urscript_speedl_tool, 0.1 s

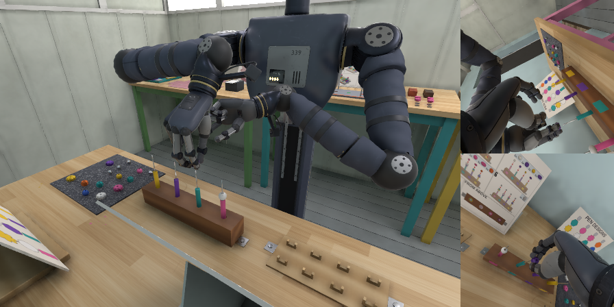R -79 245 450, 0 100 0, -56 0 -83, 9, tips 15 32 125, 24 54 125, 6 58 125, -10 43 57, -22 41 51. L -52 239 562, -54 26 -80, 83 0 -56, 28, tips 15 -25 124, 24 -69 126, 6 -68 125, -10 -40 66, -21 -39 60. Base. Camera 407, -1 46 89, 100 3 0

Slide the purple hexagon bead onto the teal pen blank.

speedl(in_tool([0.013, 0.014, 0.010, -0.09, 0.07, 0.01]), a=5) # right
rq_move(255) # right
set_thumb([0.000, 0.000, 0.000]) # right
set_index([0.000, 0.000, 0.000]) # right
set_middle([0.000, 0.000, 0.000]) # right
set_ring([0.000, 0.000, 0.000]) # right
set_little([0.000, 0.000, 0.000]) # right
speedl(in_tool([0.000, 0.000, 0.000, 0.00, 0.00, 0.00]), a=5) # left
rq_move(180) # left
set_thumb([0.000, 0.000, 0.000]) # left
set_index([0.000, 0.000, 0.000]) # left
set_middle([0.000, 0.000, 0.000]) # left
set_ring([0.000, 0.000, 0.000]) # left
set_little([0.000, 0.000, 0.000]) # left
set_base([0.000, 0.000, 0.00])
